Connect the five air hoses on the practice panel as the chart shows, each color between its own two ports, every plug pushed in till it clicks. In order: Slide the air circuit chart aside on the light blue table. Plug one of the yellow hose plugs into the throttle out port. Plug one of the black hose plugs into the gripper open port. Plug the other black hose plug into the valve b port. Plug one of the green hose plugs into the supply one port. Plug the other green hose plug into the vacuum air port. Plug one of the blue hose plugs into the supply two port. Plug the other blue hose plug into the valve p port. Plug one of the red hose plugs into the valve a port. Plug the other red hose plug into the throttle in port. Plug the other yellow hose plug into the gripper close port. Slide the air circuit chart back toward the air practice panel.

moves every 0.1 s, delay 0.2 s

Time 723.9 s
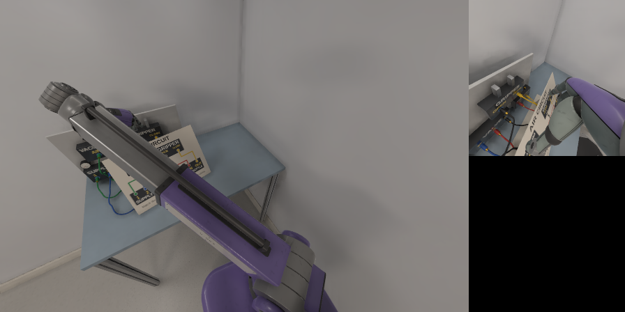C546 R391600385474594522579508560065t515490622i515604618m506537586r491532579l482533571e405562341

hold
hold
hold
hold
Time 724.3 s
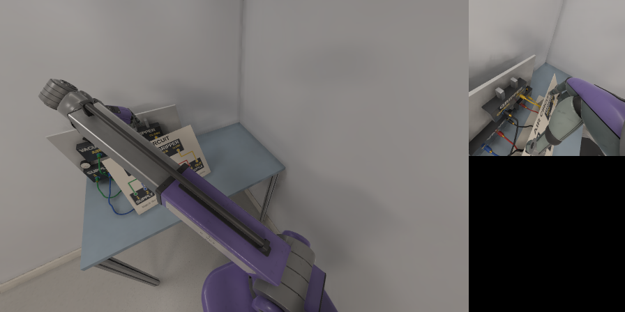C546 R390600387473594522579508560065t515490622i515604618m506537586r491532579l482533571e403561344

hold
hold
hold
hold
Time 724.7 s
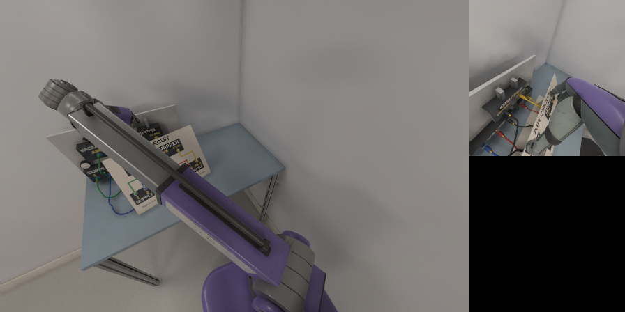C546 R390600387473594522579508560065t515490622i515604618m506537586r491532579l482533571e404561344

hold
hold
hold
hold
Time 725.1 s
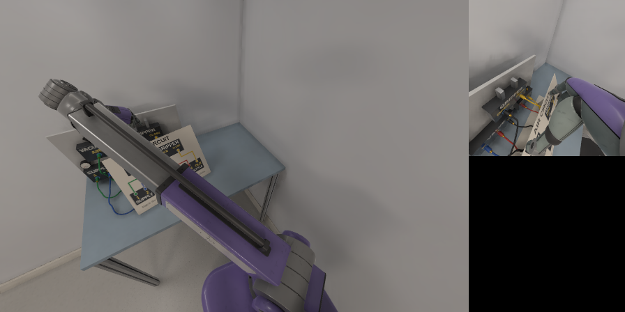C546 R390600387473594522579508560065t515490622i515604618m506537586r491532579l482533571e404561344

done
